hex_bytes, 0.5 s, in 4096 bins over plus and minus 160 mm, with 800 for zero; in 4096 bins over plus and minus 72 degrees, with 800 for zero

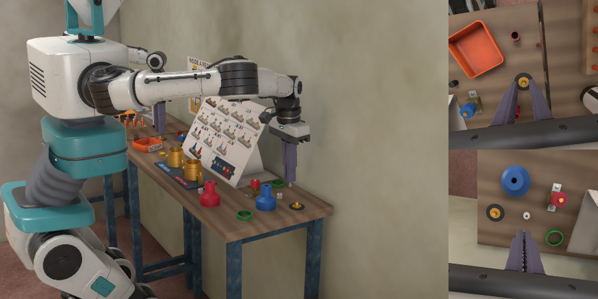R 182 569 1451, 6 100 4, -49 0 87, 3. L -240 590 1986, 0 100 1, -48 0 88, 24. Base. Camera 629, 0 32 95, 100 0 0

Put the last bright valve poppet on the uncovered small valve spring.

B1FBF25E6800800800FFD800800800800800800D00800800800
